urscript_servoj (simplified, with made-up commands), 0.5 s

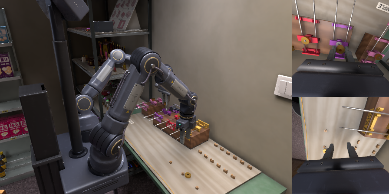R joints -23 31 -26 102 -9 49 77, 460 -213 937, 0 0 -100, 95 31 0, 43. L joints -2 48 17 67 -34 75 36, 586 139 976, 0 0 -100, -17 99 0, 28. Torso joints 518. Base. Camera -138 -882 1522, 45 81 -37, 87 -50 -2
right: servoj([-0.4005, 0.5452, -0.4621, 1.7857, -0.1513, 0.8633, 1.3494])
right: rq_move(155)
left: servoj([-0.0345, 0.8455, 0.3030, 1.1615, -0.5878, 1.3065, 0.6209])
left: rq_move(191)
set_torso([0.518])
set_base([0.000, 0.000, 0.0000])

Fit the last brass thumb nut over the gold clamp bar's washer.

right: servoj([-0.0586, 0.4136, -0.3719, 1.9824, -0.2977, 0.7013, 0.5611])
left: servoj([-0.0358, 0.8736, 0.2952, 1.1571, -0.5933, 1.2789, 0.6263])
left: rq_move(252)
set_base([0.000, 0.000, -0.0001])
